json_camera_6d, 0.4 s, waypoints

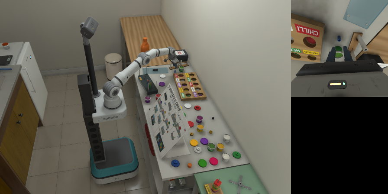R 316 -330 2415, 29 57 77, -50 -59 63, 26. Base. Camera 1462, 1 -74 -67
{"arm": {"position": [0.316, -0.330, 2.415], "rotation": [-0.813, 0.569, -0.120, -0.504, -0.588, 0.632], "gripper": 0.026}, "base": [0.000, 0.000, 0.000]}

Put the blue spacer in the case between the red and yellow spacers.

{"arm": {"position": [0.317, -0.287, 2.457], "rotation": [-0.809, 0.578, -0.107, -0.504, -0.587, 0.633], "gripper": 0.026}, "base": [0.000, 0.000, 0.000]}
